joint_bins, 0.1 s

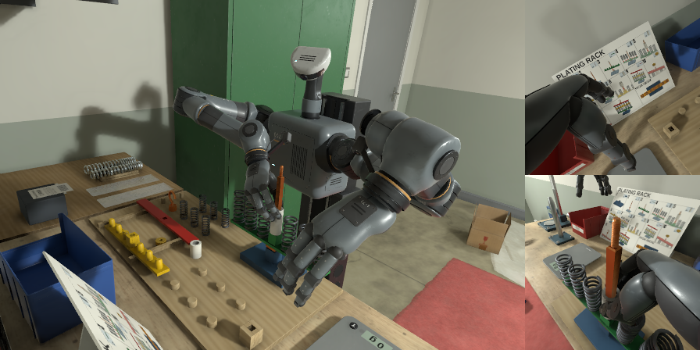R joints 101 38 -82 124 58 -45 108, 379 236 1078, -26 47 -84, 87 50 1, 24, tips 17 24 124, 25 64 125, 6 65 126, -14 42 56. L joints 36 88 -1 79 98 -85 6, 560 531 1173, 0 -26 -97, -100 1 0, 96, tips 17 13 122, 29 -106 123, 6 -107 125, -18 -107 121. Torso joints 618. Camera 898 807 1486, -59 -72 -38, -79 61 6

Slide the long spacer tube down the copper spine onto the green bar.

128 128 128 128 128 128 128 69 128 127 128 128 129 128 128 129 128 128 128 128 128 128 128 128 128 128 128 255 128 128 128 128 128 128 128 128 128 128 128 128 128
